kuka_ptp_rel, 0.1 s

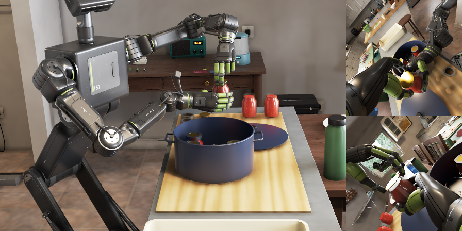R joints 46 -2 -71 94 -17 -41 145, 466 268 1027, 14 99 -8, 99 -14 0, 52, tips 15 13 124, 20 80 125, 4 81 125, -13 83 121, -28 84 109. L joints 114 62 -100 96 122 -70 -34, 468 252 1088, -2 1 -100, -40 92 2, 63, tips 15 -8 125, 24 -85 126, 7 -85 126, -10 -40 66, -21 -39 59. Torso joints 410. Base. Camera 1488 -1437 1634, -56 76 -33, 81 58 -5

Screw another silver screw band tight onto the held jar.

R: GRIP(37.4)
L: PTP_REL {A1 1.03, A2 -0.50, A3 0.91, A4 -1.06, A5 0.59, A6 -1.83, A7 0.41}
L: GRIP(65.2)
L: SET_thumb({thumb_x -0.1, thumb_y 2.0, thumb_z 0.0})
L: SET_index({index_x 0.0, index_y -1.8, index_z 0.0})
L: SET_middle({middle_x 0.0, middle_y -1.8, middle_z 0.0})
